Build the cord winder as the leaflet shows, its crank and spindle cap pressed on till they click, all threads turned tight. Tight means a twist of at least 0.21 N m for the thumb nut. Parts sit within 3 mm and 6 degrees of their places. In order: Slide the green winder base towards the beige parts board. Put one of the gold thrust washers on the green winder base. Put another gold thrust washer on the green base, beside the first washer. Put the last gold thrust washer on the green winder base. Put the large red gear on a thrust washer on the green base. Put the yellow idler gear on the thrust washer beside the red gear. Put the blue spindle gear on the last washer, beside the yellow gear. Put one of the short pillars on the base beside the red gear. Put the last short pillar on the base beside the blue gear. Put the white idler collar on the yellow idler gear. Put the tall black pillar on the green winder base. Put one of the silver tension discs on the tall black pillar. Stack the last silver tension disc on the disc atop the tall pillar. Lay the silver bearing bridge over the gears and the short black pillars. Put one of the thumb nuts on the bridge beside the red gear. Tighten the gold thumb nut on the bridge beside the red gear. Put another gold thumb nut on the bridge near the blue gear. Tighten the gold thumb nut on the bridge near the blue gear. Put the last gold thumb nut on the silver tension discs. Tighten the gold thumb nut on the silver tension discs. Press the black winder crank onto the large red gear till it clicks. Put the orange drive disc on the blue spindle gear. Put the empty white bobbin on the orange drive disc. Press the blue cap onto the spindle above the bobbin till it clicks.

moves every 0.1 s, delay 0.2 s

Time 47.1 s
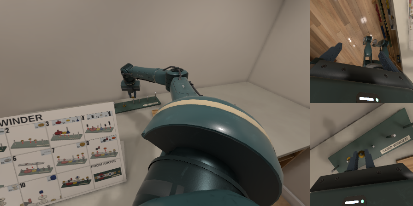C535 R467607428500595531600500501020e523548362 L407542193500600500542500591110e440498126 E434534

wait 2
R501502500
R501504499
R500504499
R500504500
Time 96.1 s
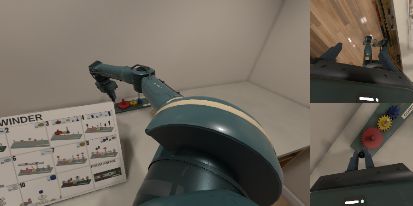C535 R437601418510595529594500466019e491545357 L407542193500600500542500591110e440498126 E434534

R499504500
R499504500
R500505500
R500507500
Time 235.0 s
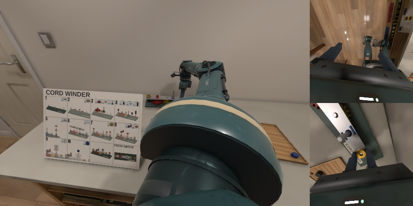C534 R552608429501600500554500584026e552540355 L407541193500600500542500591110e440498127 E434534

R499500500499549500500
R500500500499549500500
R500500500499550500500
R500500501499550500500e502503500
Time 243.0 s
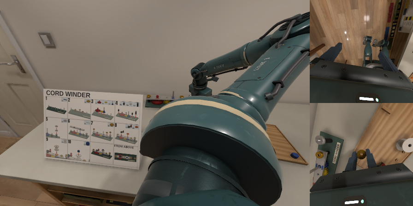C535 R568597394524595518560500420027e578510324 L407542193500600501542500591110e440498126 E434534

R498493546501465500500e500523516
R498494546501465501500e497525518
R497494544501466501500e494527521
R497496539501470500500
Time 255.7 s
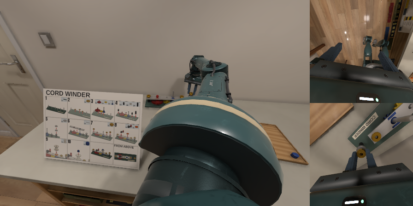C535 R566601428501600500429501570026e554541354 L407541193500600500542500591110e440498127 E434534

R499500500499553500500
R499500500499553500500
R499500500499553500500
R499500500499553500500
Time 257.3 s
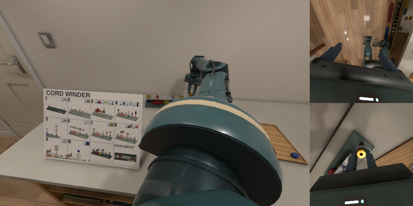C535 R566601428499600500561501421026e555540354 L407542193500600500542500591110e440498127 E434534

R499500500499553500500
R499500500499553500500
R499500500499553500500
R499500500499553500500
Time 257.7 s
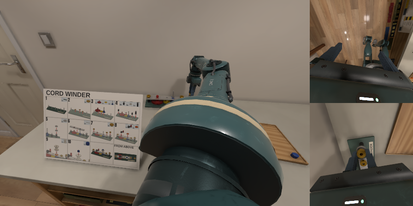C534 R566601428500600501483501401026e555539354 L407542193500600500542500591110e440498127 E434534

R500500500499554500500
R500500500499553500500
R499500500499549501510
R499501500499531501500
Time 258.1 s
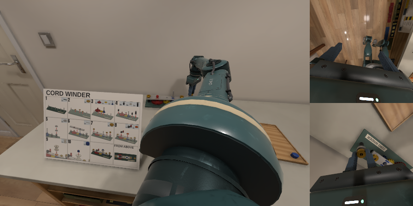C534 R566601428501600501416501445026e555539354 L407542193500600500542500591110e440498127 E434534

R500501500499511500500
hold
hold
hold
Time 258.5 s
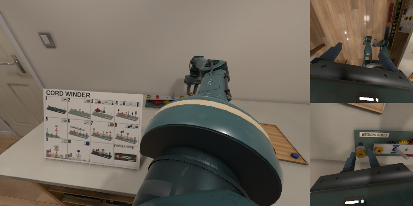C535 R566601428500600500402500480036e554539354 L407542193500600500542500591110e440498127 E434534

hold
hold
hold
R501501499
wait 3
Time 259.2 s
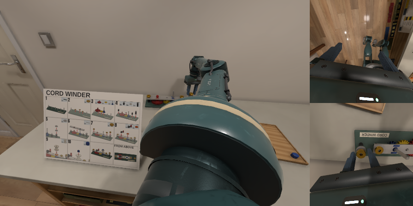C535 R566601428500600500402500480036e555539354 L407542193500600500542500591110e440498127 E434534

R500500500501477500500
R500500500501455501500
R500500500501448501500
R500500501501447500500
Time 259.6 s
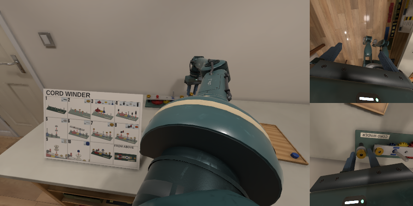C534 R566601428500600501414500449036e555539354 L407542193500600500542500591110e440498127 E434534

R500500500501447500500
R500500500501447500500
R500500500501447500500
R500500500501447501500
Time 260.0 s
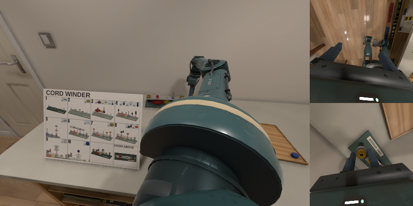C535 R566601428500600501469501405036e555539354 L407542193500600500542500591110e440498127 E434534

R500500500500446501500
R500500500501447500500
R500500500501447500500
R500499500501448500500
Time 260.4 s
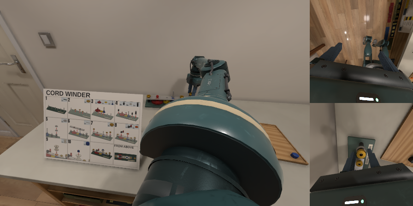C535 R566601428499600500549500413036e554539354 L407542193500600500542500591110e440498127 E434534

R499500500501447501500
R500500500501447501500
R500500500501447501500
R500500501501447500500
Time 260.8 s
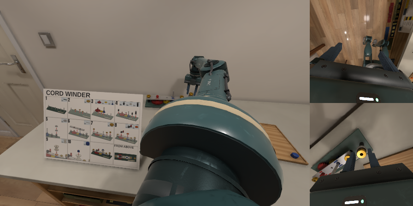C535 R566601428499600500597501475036e554539354 L407542193500600500542500591110e440498126 E434534

R500500500501447500500
R500500500501447500500
R501500500501447500500
R501500500500447501500e500505500
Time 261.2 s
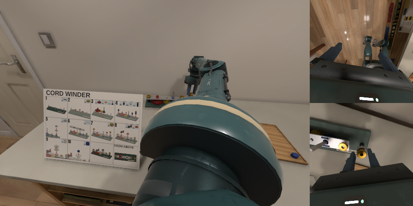C535 R566601428500600500585500553036e554539355 L407542193500600500542500591110e440498127 E434534

R500500500500447501500
R499500501501446501500
R500500500501447500500
R500499500501447500500
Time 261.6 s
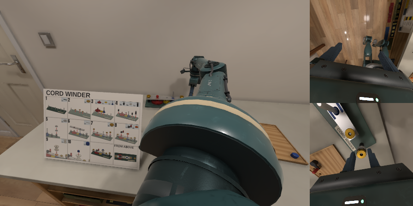C535 R566601428500600499519501598036e554541355 L407542193500600500542500591110e440498126 E434534

R500499500501447500500
R500500500501447500500
R500500500500447501500
R500500500500450501480
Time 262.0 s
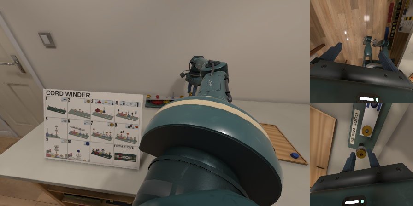C535 R566601428501600500441500581036e555540354 L407542193500600500542500591110e440498127 E434534

R500501500501469500500
R501500500500492500500
R500500500499520500500
R500500500499543499500
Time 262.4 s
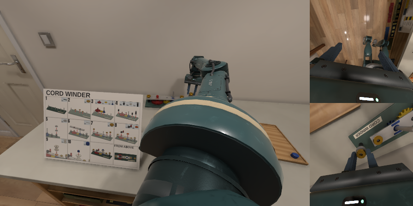C534 R566601428500600500407500536027e555540354 L407542193500600500542500591110e440498127 E434534

R500500500500552499500
R500500500500553499500
R500500500499553500500
R500500500499553500500
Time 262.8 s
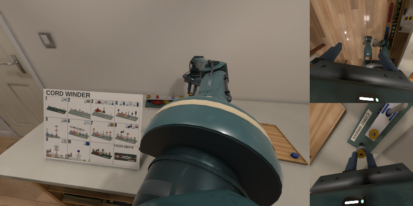C535 R566601428501600500454500589026e555539354 L407542193500600500542500591110e440498127 E434534

R500500500499554499500
R500500500499554499500
R500500500499554500500e501504500
R500500500499554500500
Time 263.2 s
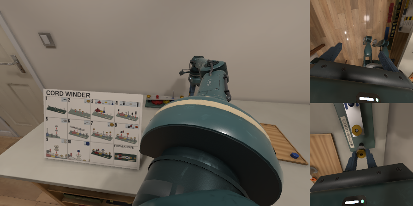C534 R566601428501600500524500597026e554540355 L407542193500600500542500591110e440498127 E434534

R499500500499553500500
R500500500499553500500
R500500500499553500500
R500500500499554500500
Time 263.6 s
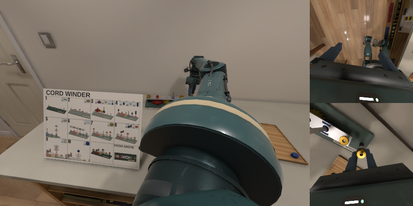C535 R566601428500600499592500540026e554540355 L407541193500600500542500591110e440498127 E434534

R500500500499553500500
R500500500499553499500
R500500500499554499500
R500500500499553499500
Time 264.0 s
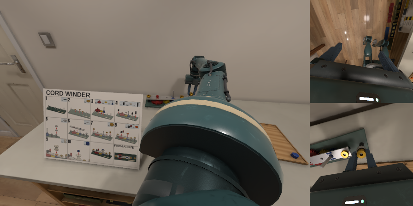C535 R566601428499600500595501469026e553540355 L407541193500600500542500591110e440498127 E434534

R500500500499553499500
R500500500499553499500
R500500500499554499500
R500500500499554499500
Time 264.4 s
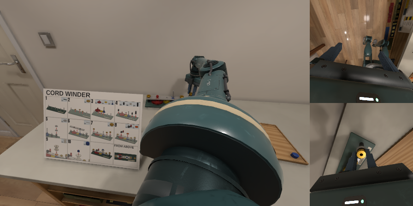C534 R566601428499600500542501409026e554539355 L407541193500600500542500591110e440498127 E434534

R500500500499554500500
R500500500499553500500
R500500500499553500500e502502500
R500500500499553500500
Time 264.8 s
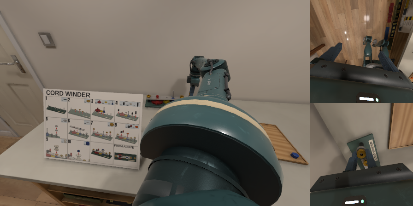C534 R566601428500600501462501407026e555538354 L407541193500600500542500591110e440498127 E434534

R500500500499553500500
R500500500499550500510
R500501500499532500500
R500501499499511500500
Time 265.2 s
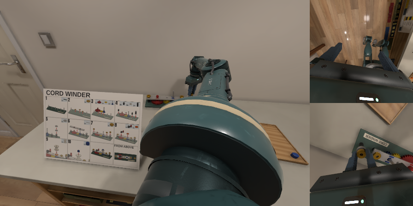C534 R566601428500600501404501472028e555538354 L407541193500600500542500591110e440498127 E434534

R500501499
hold
hold
hold
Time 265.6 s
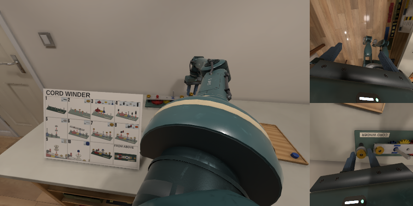C535 R566601428500600501402501482036e555538354 L407541193500600500542500591110e440498127 E434534

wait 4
R499499501
hold
hold
hold
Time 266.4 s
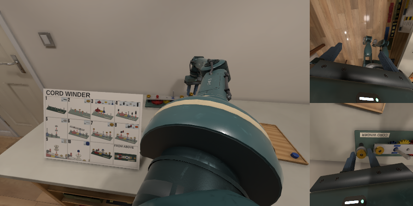C535 R566601428500600501402500481036e554539354 L407541193500600500542500591110e440498127 E434534

R500500500500477500500
R500500500501455500500
R500500500501448501500
R500500500501447501500
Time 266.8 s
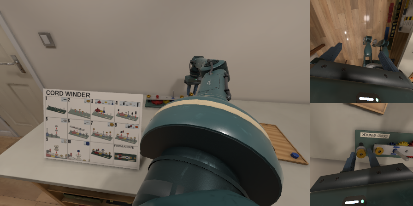C535 R566601428500600501409501458036e555539354 L407541193500600500542500591110e440498127 E434534

R499500500501447500500
R500500500501446500500
R501500500501447501500
R500500500501447501500
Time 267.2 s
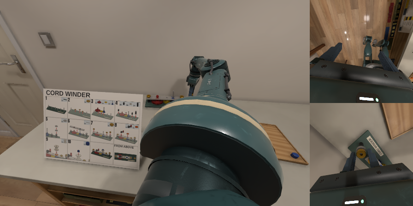C535 R566601428500600501468501405036e555539354 L407541193500600500542500591110e440498127 E434534

R499500500501447500500
R499500500501447500500
R500500500501448500500
R501500500501447500500
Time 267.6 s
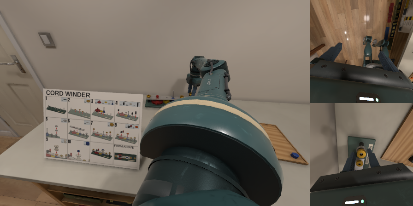C535 R566601428499600501548501412036e554539354 L407541193500600500542500591110e440498127 E434534

R501500500500446500500
R500500500500447501500
R499500500501447501500
R500499500501447501500
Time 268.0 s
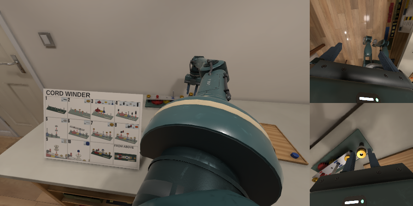C534 R566601428500600499597500475036e553540355 L407541193500600500542500591110e440498127 E434534

R501499500501448500500
R500500501501447500500
R500500500501446501500e501504500 Le500500500
R500500500501447501500
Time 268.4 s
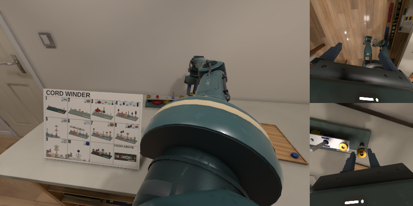C535 R566601428500600499585500553036e553540355 L407541193500600500542500591110e440498127 E434534

R500500500501447501500
R501500500501447500500
R500500500501447500500
R500500500500447500500
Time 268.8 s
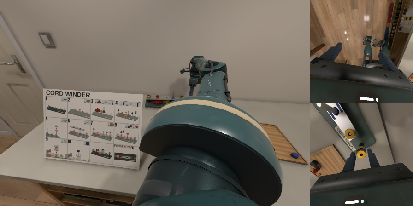C535 R566601428500600500509500600036e554540355 L407541193500600500542500591110e440498127 E434534

R500500500500447501500
R499500500501447501500
R500500500501447500500
R501499500501450500480
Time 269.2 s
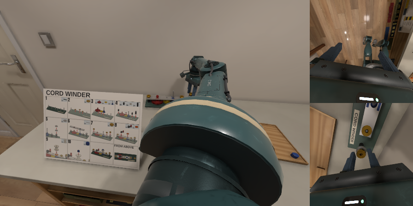C535 R566601428500600500441500581036e555540354 L407541193500600500542500591110e440498126 E434534

R499500500500469500500
R500500500500492500500
R499501501500520500500
R499501501499543500500
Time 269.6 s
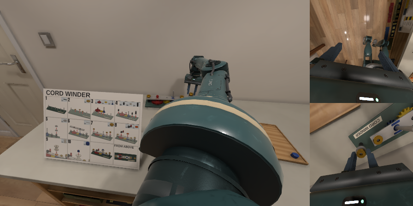C535 R566601428501600500407501536027e555540354 L407541193500600500542500591110e440498127 E434534

R499501500499552500500
R499501500500553500500
R499501500499554499500
R499501500499554500500
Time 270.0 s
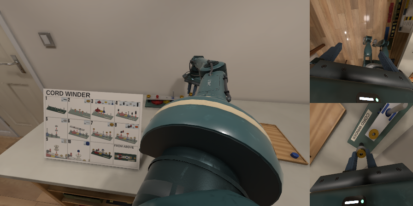C534 R566601428501600500445500584026e554539354 L407541193500600500542500591110e440498127 E434534

R499501500499553500500
R499501500499553500500
R499501500499553500500e501503500
R499501500499553500500
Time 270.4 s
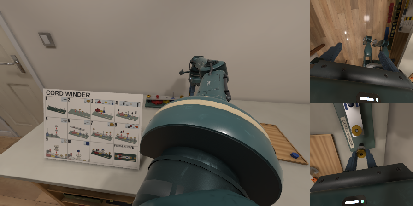C534 R566601428500600500525500597026e554540355 L407541193500600500542500591110e440498127 E434534

R499501500499554500500
R499501500499553500500
R499501500499553500500
R499501500498553500500
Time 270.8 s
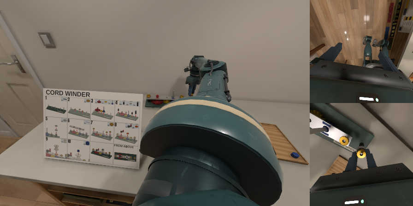C534 R566601428500600500592500539026e554540355 L407541193500600500542500591110e440498127 E434534

R499501500498553500500
R499501500499553500500
R499501500499553499500
R499501500499553499500
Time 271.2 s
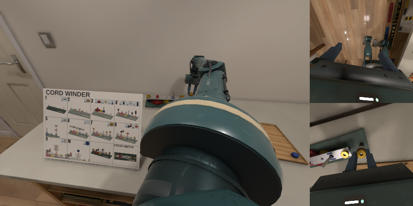C534 R566600428499600500595501469026e553540355 L407541193500600500542500591110e440498127 E434534

R499501500499553500500
R499501500499553500500
R499501500499553499500e503500499
R499501500499554499500
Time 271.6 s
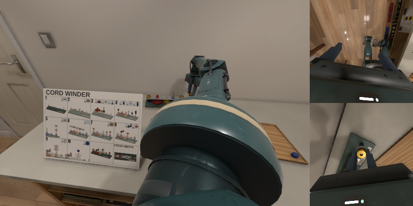C534 R566600428499600501542501409026e554538355 L407541193500600500542500591110e440498127 E434534

R499501500499554500500
R499501500499553500500
R499501500499553500500
R499501500499553500500
